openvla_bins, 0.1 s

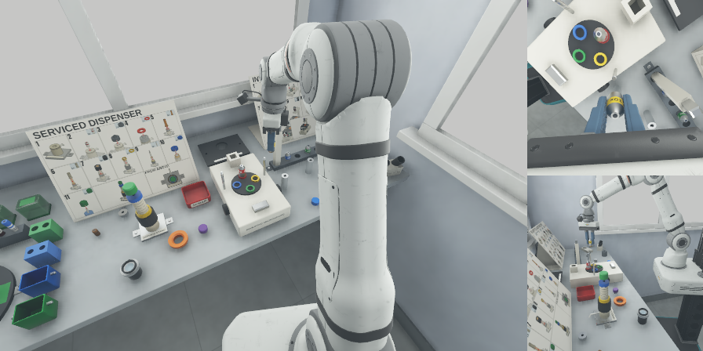R 23 -100 759, -2 72 69, 9 -69 72, 22. Base. Camera 1525, 0 -69 -72

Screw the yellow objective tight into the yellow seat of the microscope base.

118 138 130 130 105 104 0 128 128 128
